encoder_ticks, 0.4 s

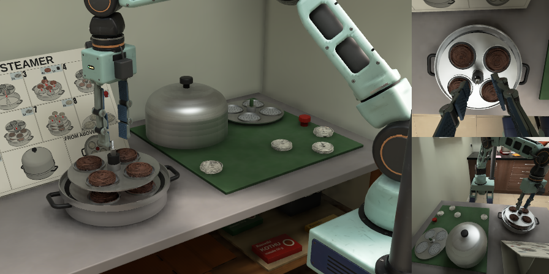R joints -18 38 26 69 -16 77 29, 517 327 164, 0 0 -100, 26 -97 0, 44. Torso joints 212. Base. Camera -507 824 636, 75 -54 -40, -58 -81 0
1838,2480,2349,2831,1863,2920,2373,44,212,0,0,2048

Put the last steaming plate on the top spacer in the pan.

1948,2421,2364,2883,1863,2902,2316,44,213,0,0,2048
